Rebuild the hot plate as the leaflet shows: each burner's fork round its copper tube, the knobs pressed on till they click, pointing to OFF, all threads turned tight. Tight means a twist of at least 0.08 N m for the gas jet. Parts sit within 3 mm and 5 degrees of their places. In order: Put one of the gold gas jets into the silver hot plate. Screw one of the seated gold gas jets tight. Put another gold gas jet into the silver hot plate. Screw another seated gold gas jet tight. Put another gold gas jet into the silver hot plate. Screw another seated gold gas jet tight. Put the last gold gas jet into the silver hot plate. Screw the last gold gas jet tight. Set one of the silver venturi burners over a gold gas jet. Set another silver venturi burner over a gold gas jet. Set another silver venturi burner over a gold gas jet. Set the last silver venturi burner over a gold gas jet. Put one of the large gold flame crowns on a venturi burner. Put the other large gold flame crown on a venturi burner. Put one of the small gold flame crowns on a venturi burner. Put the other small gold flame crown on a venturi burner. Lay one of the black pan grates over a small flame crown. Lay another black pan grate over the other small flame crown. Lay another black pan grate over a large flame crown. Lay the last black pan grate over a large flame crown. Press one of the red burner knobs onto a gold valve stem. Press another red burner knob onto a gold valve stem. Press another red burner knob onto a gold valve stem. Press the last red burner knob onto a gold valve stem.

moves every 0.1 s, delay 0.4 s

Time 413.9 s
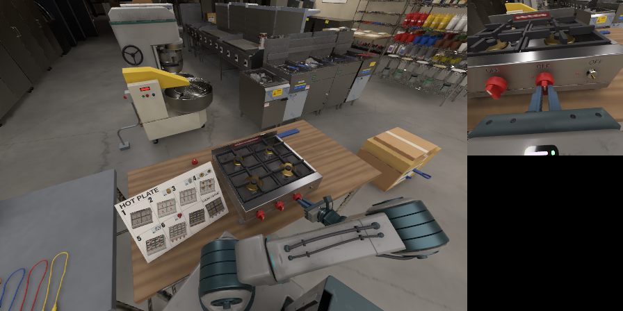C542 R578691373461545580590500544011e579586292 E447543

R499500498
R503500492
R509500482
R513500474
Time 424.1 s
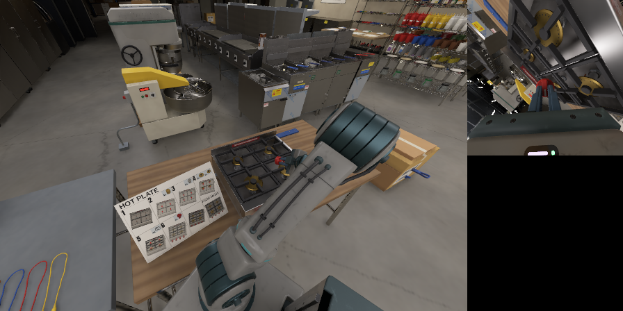C542 R560650399467560573462562431011e548547310 E447543

R558513471495514523500
R557519472495513523500
R553526474495512522500
R541540479496510519500
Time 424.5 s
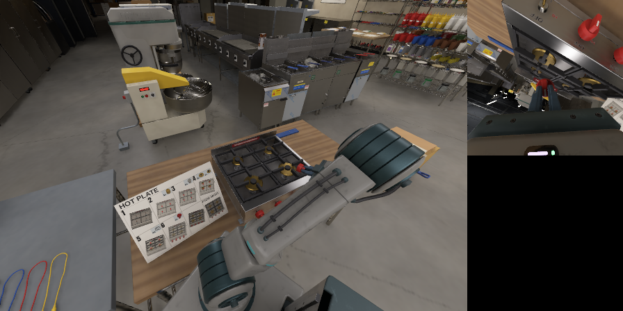C542 R583653387463553576432541439011e559555306 E447543

R528552486497508515500e530554495
R513562494498506511500
R505564499499505508500
R495551510499503505500
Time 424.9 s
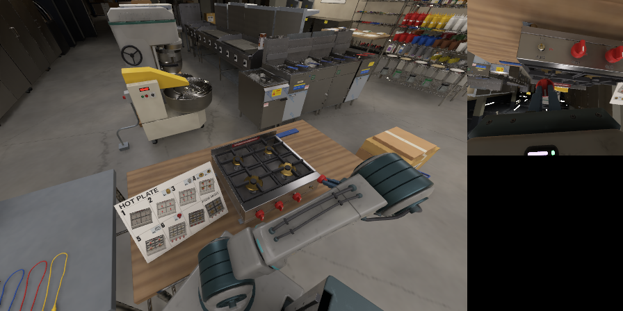C542 R604663376461547579414513450011e571572304 E447543

R490533520
R491515518
R495506508
hold
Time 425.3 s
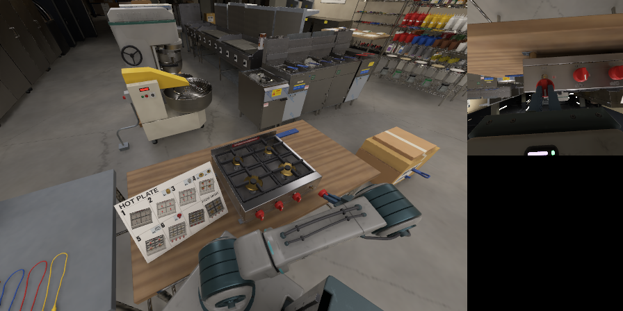C542 R607687375460543581410501456011e579593304 E447543

hold
R500499500
hold
hold
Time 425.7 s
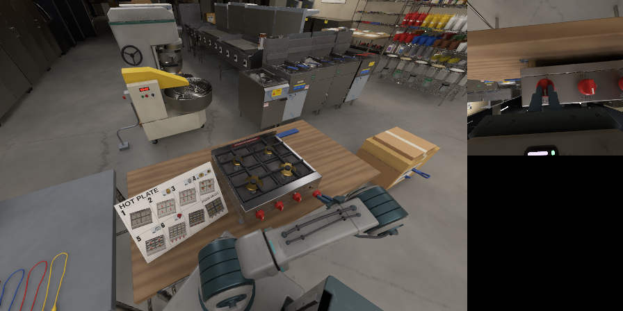C542 R604691380460544581410500456011e579596307 E447543

R499499504
R497498509499501501500
R496497512
R496498511
R496500508
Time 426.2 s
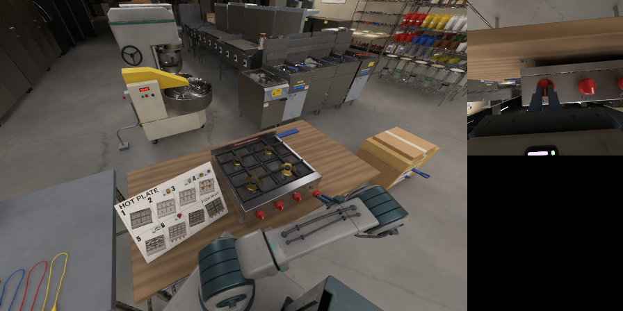C542 R604691380460544581410501456011e579596307 E447543

R496500507
R496500506
hold
hold
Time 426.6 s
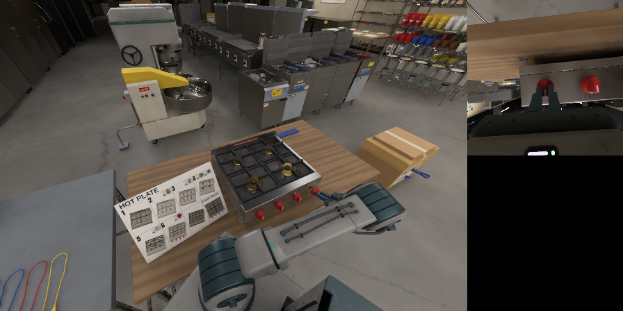C542 R603690384461544581410499456011e578595309 E447543

R499500501
R501500497
R501499497
hold
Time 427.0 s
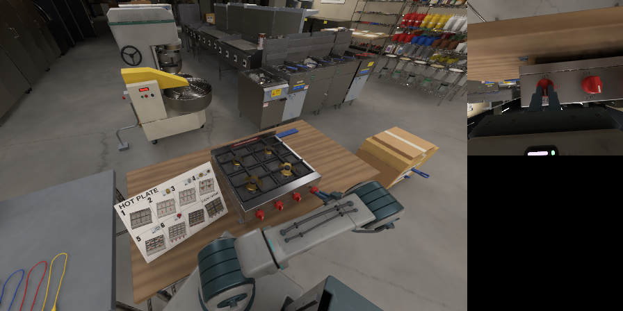C542 R603690385461545580410499456011e578595310 E447543

R500498501
R498499503
R497499505
R497500505
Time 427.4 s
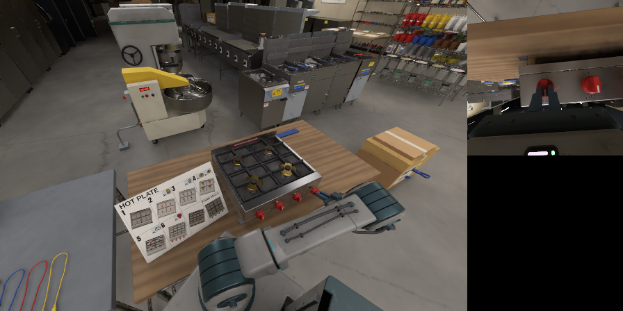C542 R603690384461544581410499456011e578595309 E447543

hold
hold
R500500500
hold
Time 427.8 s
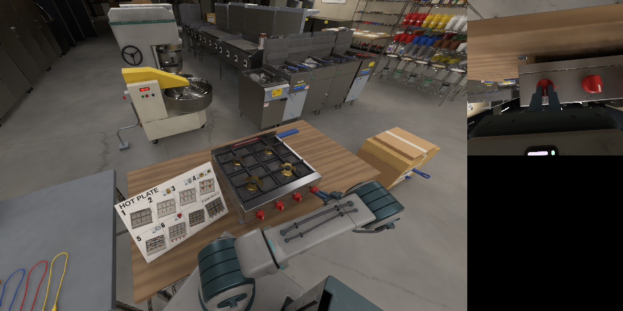C542 R602690385461544581410499456011e578595310 E447543

hold
R498500504
R496500508
R494500511
R494500512
R494500513
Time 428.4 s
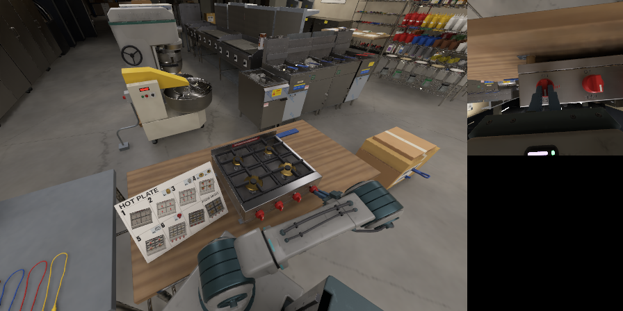C542 R602690386461544581410499456011e578595310 E447543

R494500512501500500500
R494500512
R494501512
hold
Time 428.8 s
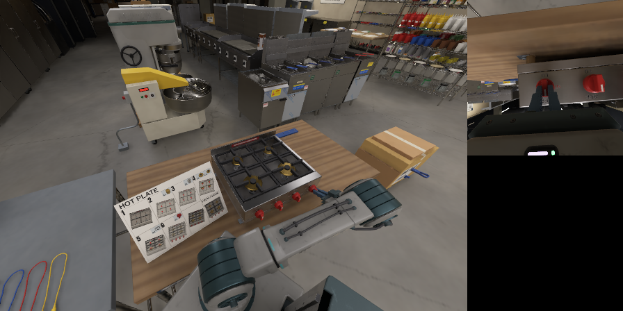C542 R601690388461545580410499456011e577594312 E447543

R495501510
R497501506
R499501502
R501500498
R501500496
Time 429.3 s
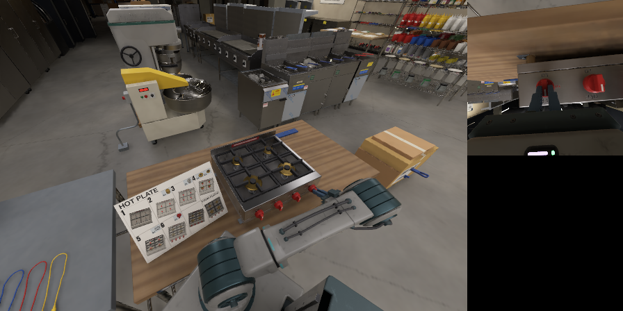C542 R601690388461545580410499456011e577594312 E447543

R501500496
hold
R501500496
hold
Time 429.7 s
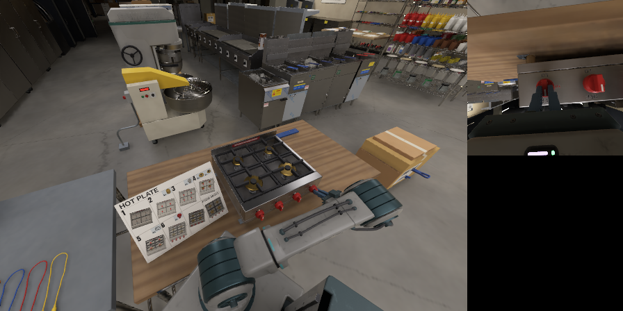C542 R602690386461545581410499457011e578594310 E447543

R502501496501500500515
hold
R502500496
R499499500
R499499500
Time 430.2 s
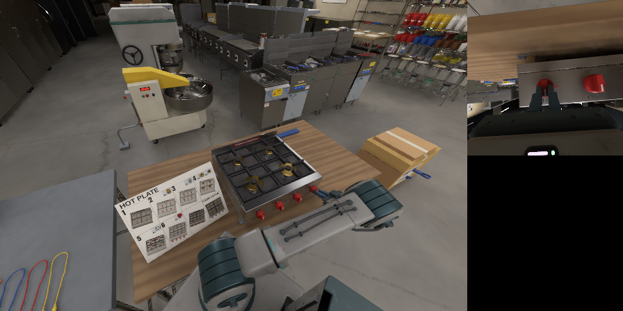C542 R602690386461544581410499457011e578595310 E447543

R503500492
R508499482500499500509
R514496470
R518492464500500500519
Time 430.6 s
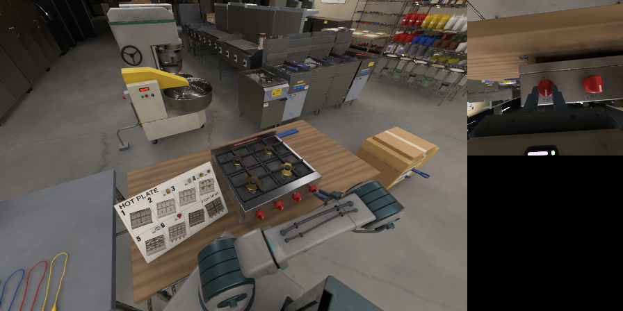C542 R603690385461544581410500457026e578595310 E447543

R520487460
R521482459500500500517
R521479459
R519480462
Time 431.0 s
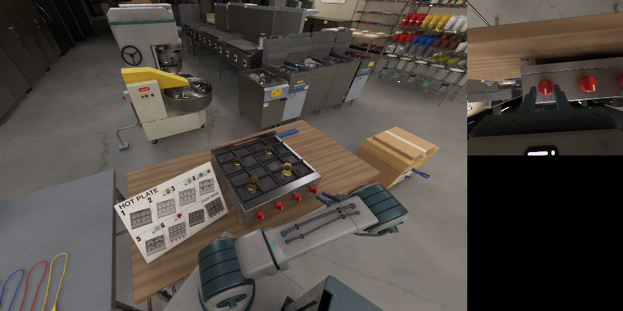C542 R606689377460544581410500456049e579594304 E447543

R512488475
hold
R500500500
hold
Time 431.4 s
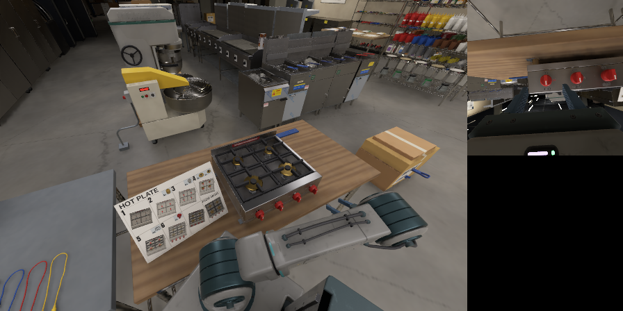C542 R614682360461544581410500456069e580590296 E447543

hold
hold
hold
hold
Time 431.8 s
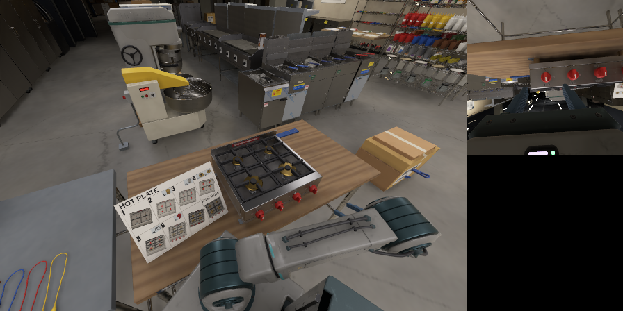C542 R617680356461544581410500456069e580590295 E447543

hold
hold
hold
hold
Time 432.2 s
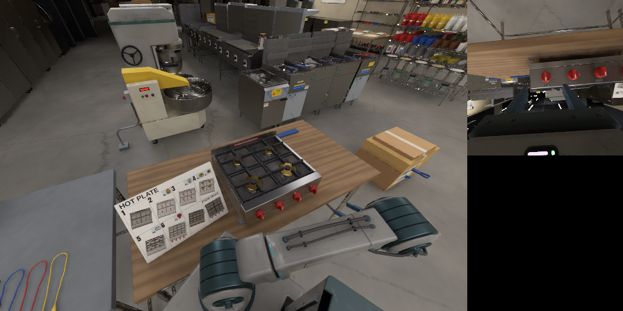C542 R617680356461544581410500456069e580590295 E447543

hold
hold
hold
hold
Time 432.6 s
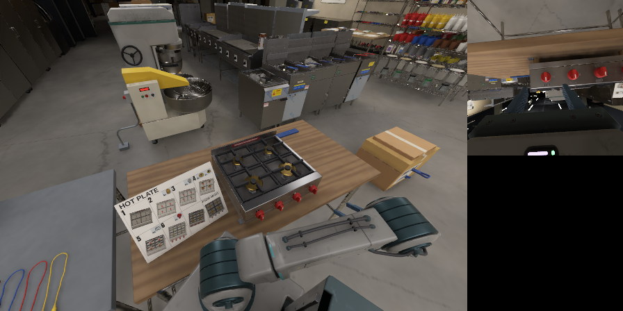C542 R617680356461544581410500456069e580590295 E447543

done
